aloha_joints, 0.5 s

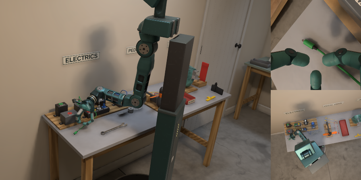R joints -2 -2 97 72 -81 97, 394 192 849, 9 53 -84, -13 -83 -54, 24, tips 0 -20 137, 18 10 137, -18 10 137. Torso joints 728. Base. Camera -431 1453 1773, 33 -85 -41, -91 -39 9
[-0.035, -0.039, 1.684, 1.252, -1.409, 1.701, 0.16, 0.000, -0.020, 0.137, 0.018, 0.010, 0.137, -0.018, 0.010, 0.137, 0.728, 0.000, 0.000, 0.000]

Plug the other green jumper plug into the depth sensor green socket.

[-0.133, 0.008, 1.557, 1.271, -1.332, 1.639, 0.16, 0.000, -0.021, 0.137, 0.018, 0.011, 0.137, -0.018, 0.011, 0.137, 0.728, 0.000, 0.000, 0.000]
